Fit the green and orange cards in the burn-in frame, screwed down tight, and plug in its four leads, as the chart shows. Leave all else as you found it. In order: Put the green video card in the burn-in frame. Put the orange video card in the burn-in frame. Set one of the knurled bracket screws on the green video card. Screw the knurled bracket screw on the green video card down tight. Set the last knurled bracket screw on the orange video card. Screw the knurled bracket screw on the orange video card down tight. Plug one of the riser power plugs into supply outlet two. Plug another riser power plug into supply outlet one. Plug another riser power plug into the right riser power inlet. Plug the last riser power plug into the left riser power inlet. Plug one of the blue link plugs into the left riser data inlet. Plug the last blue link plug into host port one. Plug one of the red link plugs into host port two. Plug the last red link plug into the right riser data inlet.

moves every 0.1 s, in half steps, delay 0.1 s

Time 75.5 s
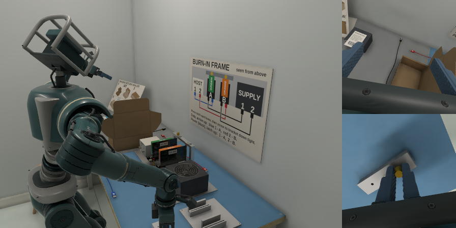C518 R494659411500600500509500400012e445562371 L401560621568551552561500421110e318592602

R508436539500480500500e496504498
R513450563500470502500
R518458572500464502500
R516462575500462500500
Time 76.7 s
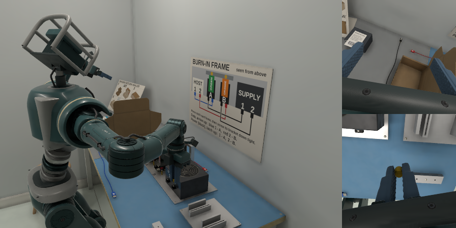C518 R503631454500600500573500432012e476574387 L401560621568551552561500421110e318592602

R517488581502462500500
R517490583502462500500
R517490585500464500500e556512572
R517490583500464500500
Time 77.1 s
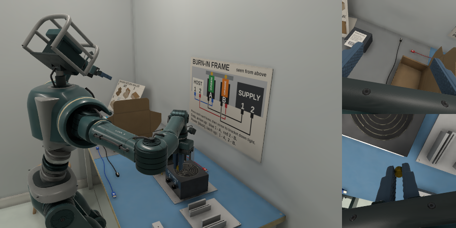C518 R507628472500600500590500455012e489578402 L401560621568551553561500421110e318592602

R517490583500464500500
R517490583500464500500
R519490582502462500500
R517490583502462500500
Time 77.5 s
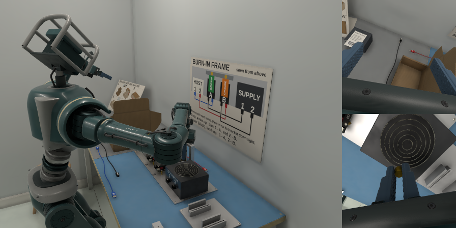C518 R511626490499600500598500482012e498580419 L401560621568551553561500421110e318592602

R517490581500464500500
R517490583500464498500
R517490583502464498500
R517490581502464500500
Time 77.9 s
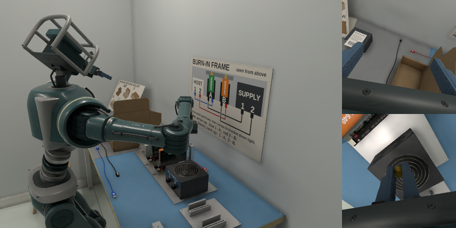C518 R514624509500600499600500510012e502580438 L401560621568551553561500421110e318592602

R517488583502462500500
R517490583500464500500
R517494581500464500500
R514498575502466500500
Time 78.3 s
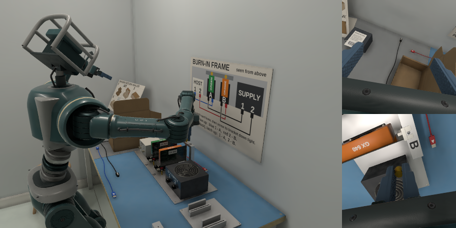C518 R518622527499600499593501537012e502578457 L401560621568551553561500421110e318592602

R509512545502478498500
R504522518
R502516502
hold
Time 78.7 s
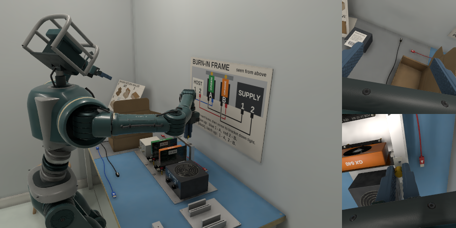C518 R520624535500600500587500549012e501578463 L401560621568551553561500421110e318592602

hold
hold
R500508500
R500514500
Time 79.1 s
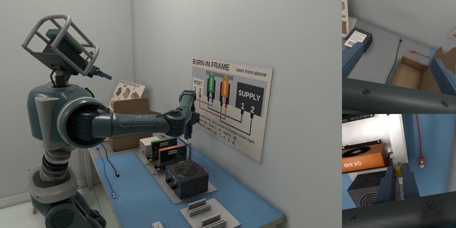C518 R520625535500600500587500549012e501579463 L401560621568551552561500421110e318592602

R500514500
R500508500
R500506500
R500506500
